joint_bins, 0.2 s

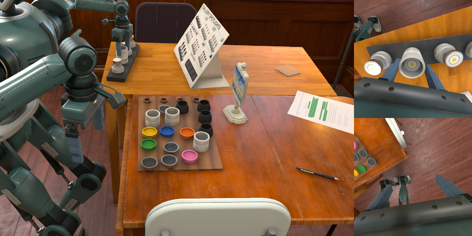R joints 110 67 -83 106 -75 111 -137, 399 -331 319, 1 0 -100, 0 -100 0, 110. L joints 97 126 -104 107 83 -83 147, 159 605 90, 0 1 -100, 25 97 0, 61. Torso joints 337. Base. Camera 693 -911 838, -13 80 -58, 98 20 5

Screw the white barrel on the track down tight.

128 128 128 128 128 128 128 255 128 129 128 128 128 128 165 137 128 128 128 128
